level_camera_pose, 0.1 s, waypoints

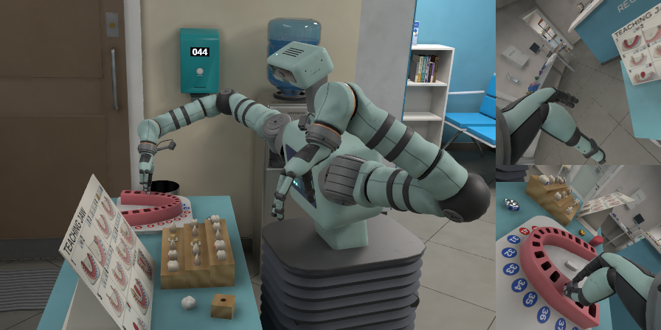R -322 663 1720, 0 100 0, -14 0 -99, 4, tips 15 27 104, 13 50 106, 6 38 52. L 96 376 907, 0 100 0, 69 0 73, 81, tips 13 10 103, 18 -89 104, 3 -90 105. Base. Camera 736, 1 32 95, 100 -3 0
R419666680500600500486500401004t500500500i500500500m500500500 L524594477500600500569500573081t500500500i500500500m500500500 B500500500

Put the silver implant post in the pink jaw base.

R419666680500600500486500401000t499509497i502489496m500499501 L524594477500600501570500572081 B501500500
